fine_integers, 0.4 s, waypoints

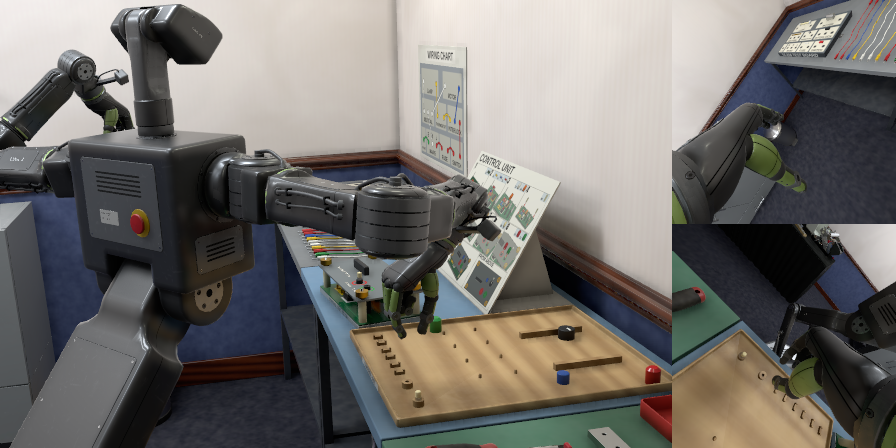R 142 -432 108, -2 0 -100, -89 46 2, 10, tips 14 29 125, 15 65 125, 6 44 74, -10 40 66, -22 39 60. L 298 500 323, 0 0 -100, -94 -35 0, 96, tips 15 12 123, 21 -106 124, 4 -106 125, -13 -107 122, -28 -104 102. Base. Camera -821 -1066 579, 75 61 -25, 62 -78 -5
14159,-43189,10763,16195,-26763,-169,1042,1443,2879,12456,1525,6469,12514,643,4373,7407,-990,3998,6596,-2160,3869,5962,29793,49973,32270,25739,-17956,-12,9600,1506,1199,12309,2109,-10565,12424,399,-10619,12530,-1252,-10690,12154,-2813,-10437,10222,0,0,0

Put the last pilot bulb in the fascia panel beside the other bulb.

9436,-48847,7717,16434,-26630,-156,1041,1456,2861,12458,1480,6396,12593,636,4372,7416,-997,4015,6562,-2136,3865,5958,29784,49988,32207,25729,-17940,-30,9600,1506,1199,12309,2109,-10565,12424,399,-10618,12530,-1252,-10690,12154,-2813,-10437,10222,7,-1,1
